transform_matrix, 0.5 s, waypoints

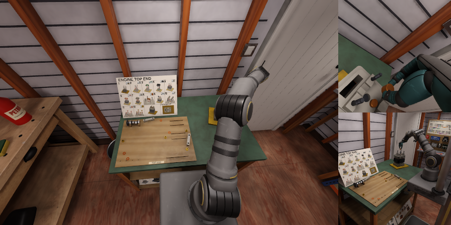R 572 -289 256, 0 0 -100, 96 -29 0, 4, tips 13 27 104, 13 50 106, 6 37 53. Base. Camera 17 153 746, 65 -4 -76, -6 -100 0
matrix: 0.290 0.957 -0.005 0.572 0.957 -0.290 -0.001 -0.289 -0.002 -0.004 -1.000 0.256; gripper: 0.004; thumb: 0.013 0.027 0.104; index: 0.013 0.050 0.106; middle: 0.006 0.037 0.053
base: 0.000 0.000 0.000

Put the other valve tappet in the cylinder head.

matrix: 0.292 0.957 -0.002 0.572 0.957 -0.292 -0.001 -0.288 -0.002 -0.002 -1.000 0.250; gripper: 0.000; thumb: 0.014 0.041 0.100; index: 0.015 0.037 0.101
